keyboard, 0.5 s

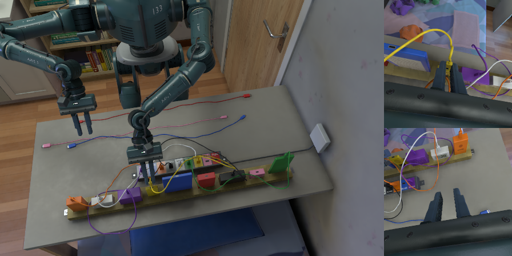R -366 854 526, 11 81 -57, -98 -1 -20, 23. L -141 925 377, 14 71 -69, -98 1 -19, 10. Base. Camera 1052, 0 85 53, 100 0 0

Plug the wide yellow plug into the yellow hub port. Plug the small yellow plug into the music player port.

L> a1 f9 s1 x10
